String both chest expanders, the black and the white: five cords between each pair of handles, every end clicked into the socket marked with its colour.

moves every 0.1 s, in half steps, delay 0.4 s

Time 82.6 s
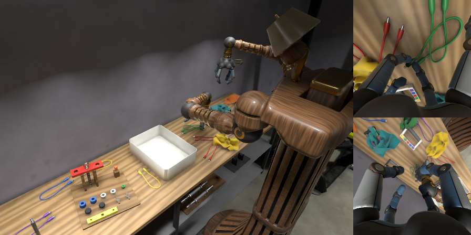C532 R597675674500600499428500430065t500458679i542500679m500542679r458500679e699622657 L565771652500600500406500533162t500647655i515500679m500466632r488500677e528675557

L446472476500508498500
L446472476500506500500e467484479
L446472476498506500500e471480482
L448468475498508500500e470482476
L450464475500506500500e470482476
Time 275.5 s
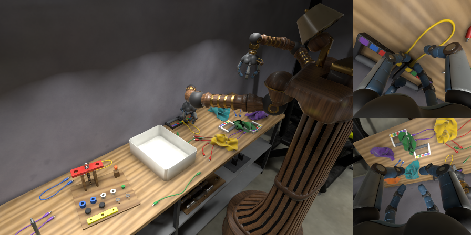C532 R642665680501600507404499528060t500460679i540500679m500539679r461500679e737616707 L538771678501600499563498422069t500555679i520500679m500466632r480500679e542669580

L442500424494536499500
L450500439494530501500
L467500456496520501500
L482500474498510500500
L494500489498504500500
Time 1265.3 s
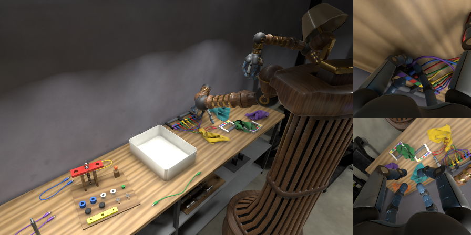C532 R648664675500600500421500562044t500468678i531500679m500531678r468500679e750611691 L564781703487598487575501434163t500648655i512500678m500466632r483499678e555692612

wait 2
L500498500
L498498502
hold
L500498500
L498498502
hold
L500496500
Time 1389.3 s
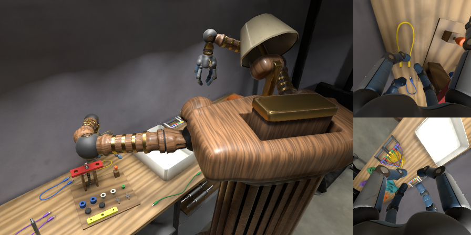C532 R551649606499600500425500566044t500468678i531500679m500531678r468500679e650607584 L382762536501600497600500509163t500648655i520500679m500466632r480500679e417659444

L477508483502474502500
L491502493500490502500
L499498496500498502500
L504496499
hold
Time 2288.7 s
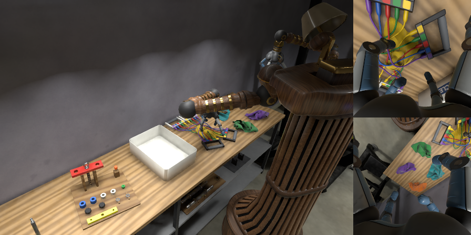C532 R686660680500600500431500572163t500352655i580500679m500535632r420500679e788612686 L576757636501600500562499422162t500648655i571500682m500466632r429500682e524667547

Lt500501499i492500502r508500502
Li492500502r509500502
Li490500501r510500501
Li488500500r513500500
L504498497i487500499r514500498
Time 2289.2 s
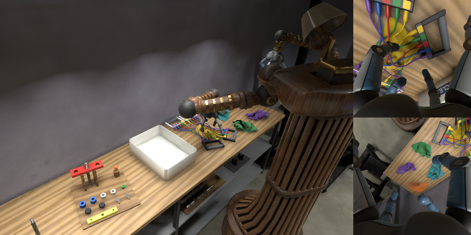C532 R686660680500600500431500572163t500352655i580500679m500535632r420500679e788612686 L576757636501600500562499422160t500645657i559500686m500466632r441500686e524667547

L514502498502498500500i486500498r514500498
L528506500i486500498r514500498
L549510503502498500500i486500497r513500498
L569516504502496498500i487500497r513500497
L580520504504496497500i487500496r514500496
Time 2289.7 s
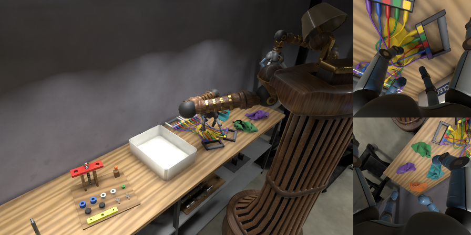C532 R686660680500600500431500572163t500352655i580500679m500535632r420500679e788612686 L577758636501600500563500422163t500649654i541500686m500466632r459500686e525668547

L583522504504496497500i487500496r514500496e514544542
L585520504503494495500i488500496r513500496e519544546
L583520504503494495500i491500497e521546543
L581522504504496497500
L581522504506496497500
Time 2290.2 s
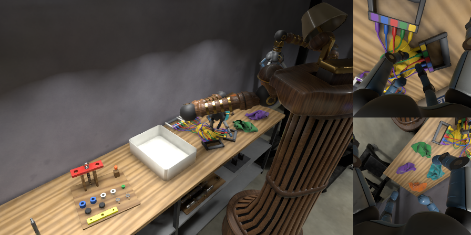C532 R686660680500600500431500572163t500352655i580500679m500535632r420500679e788612686 L595762637503600503566500425163t500649654i521500682m500466632r479500682e528678555

L575524503503496495500
L563526503503498495500
L539528502
L518530499
L506530497e506510501
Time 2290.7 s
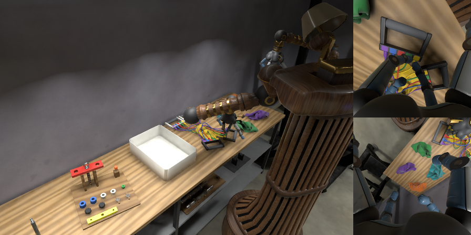C532 R686660680500600500431500572163t500352655i580500679m500535632r420500679e787612686 L615768639505600506569500428163t500649654i513500679m500466632r488500679e533689565

L502530498e504506499
L500528498e504508497
L503524495e506510497
L508514487e504508497
L511504480r497502501
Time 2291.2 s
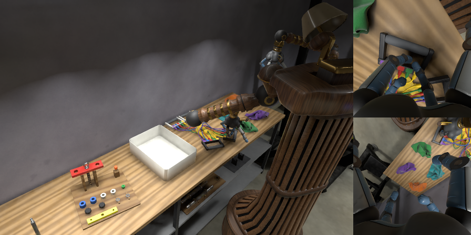C532 R686660680500600500431500572163t500352655i580500679m500535632r420500679e788612686 L623777639507600507570500428163t500649654i513500679m500466632r488500679e538697568

L515502478r493503502
L517500477r492504502
L519498479500498500500r491504503
L521498481i501501502
L526500484500500500500i502502502r496501503
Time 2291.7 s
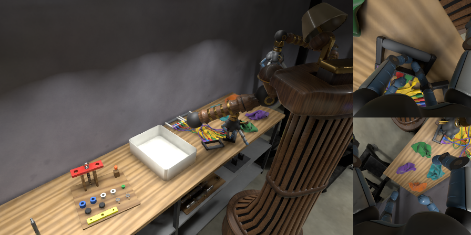C532 R686660680500600500431500572163t500352655i580500679m500535632r420500679e788612686 L624781637507600507569500428163t500649654i512500679m500466632r489499678e539699567

L530502485i503502502r501500501
L530502487i504503502r506498500
L531502491i504503501r508498499
L532502495i504504501r508498498
L532502497i504504500r505500497
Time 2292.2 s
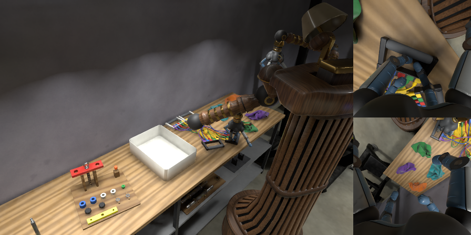C532 R686660680500600500431500572163t500352655i580500679m500535632r420500679e788612686 L630781632507600507570500429163t500649654i511499679m500466632r484501680e540702567

L530500500r499501499
L529500504r496501500
L527500504i503502501r495501501
L527500504i502501502r496501501
L523500505i501500502e514508524
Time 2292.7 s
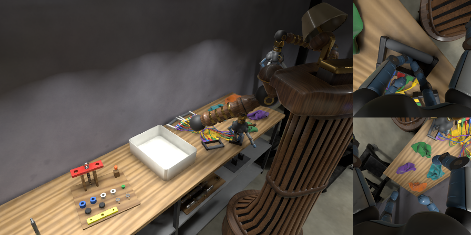C532 R686660680500600500431500572163t500352655i580500679m500535632r420500679e787612686 L637781630507600507570500429163t500649654i512500678m500466632r494499678e544706570

L519500505i499500501
L512500502i499500502
Li502501502
Li505503503
Li508505503
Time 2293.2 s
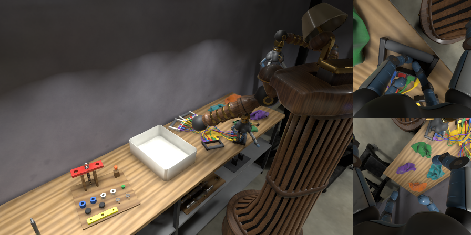C532 R686660680500600500431500572163t500352655i580500679m500535632r420500679e787612686 L644781632507600507570500429163t500649654i511500678m500466632r488500678e548710576

Li509506502
Li508507501
Li508506501
Li505504500
Li502500501r499499501
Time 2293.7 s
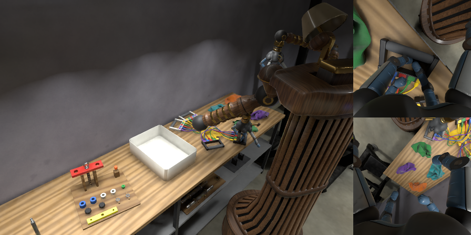C532 R686660680500600500431500572163t500352655i580500679m500535632r420500679e788612686 L645781632507600507570500429163t500649654i511500679m500466632r488500679e549711577

Li498497501r498499502
Li492494499
Li492493499
Li492494498r497500502
Li499500500
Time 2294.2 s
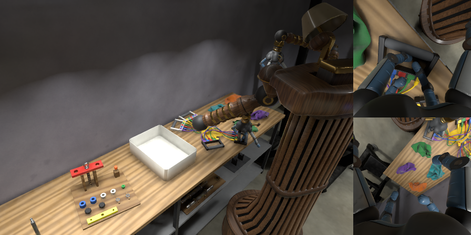C532 R686660680500600500431500572163t500352655i580500679m500535632r420500679e788612686 L645781632507600507570500429163t500649654i516503679m500466632r488500679e549711577

Li503504500r496501501
hold
L494502501r495502500
L488500500i504503501
L486494500i503502501
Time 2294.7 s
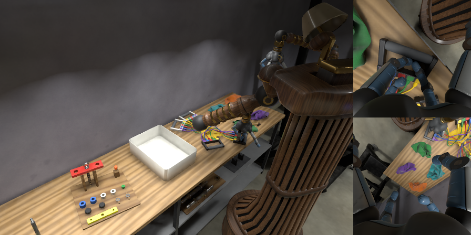C532 R686660680500600500431500572163t500352655i580500679m500535632r420500679e788612686 L645781632507600507570500428163t500649654i508496678m500466632r488499679e549711577

L488484502i501501501r498499502
L492474501i500499500r502498501
L496464499i499499500r504499500
L498460498
L500458500r502500499
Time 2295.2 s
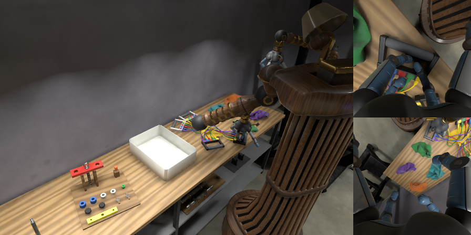C532 R686660680500600500431500572163t500352655i580500679m500535632r420500679e788612686 L643780633507600507570500428163t500649654i513501679m500466632r484501679e548710576

L487460494
L468464487498500502500e476470487
L448476479e465460469
L433490473496500503500
L425498471496500503500
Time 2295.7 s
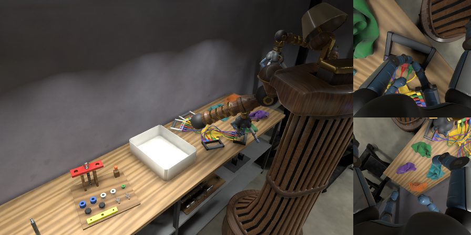C532 R686660680500600500431500572163t500352655i580500679m500535632r420500679e788612686 L641770633507599507570500428163t500649654i512500679m500466632r487500679e546707577

L425500471497500505500
L423500471497500505500
L425498473497500505500
L425498471497500505500e475448441
L425498471496500503500e479446438
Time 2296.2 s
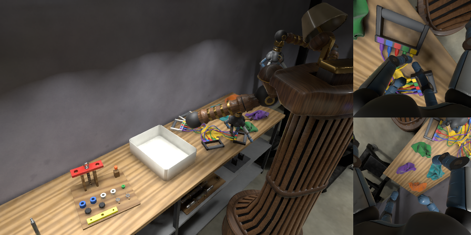C532 R686660680500600500430500572163t500352655i580500679m500535632r420500679e788612686 L622766626504600505570500428163t500649654i512500679m500466632r488500679e535695561

L427498472496500503500e483450442
L431498474497498505500
L444498480
L463498485498500502500
L482500490
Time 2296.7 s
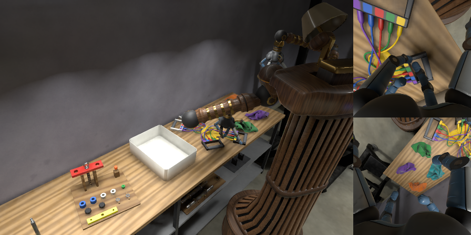C532 R686660680500600500431500572163t500352655i580500679m500535632r420500679e788612686 L601766618501600502570500428163t500649654i512500679m500466632r488500679e529681542

hold
hold
L502498500
hold
hold
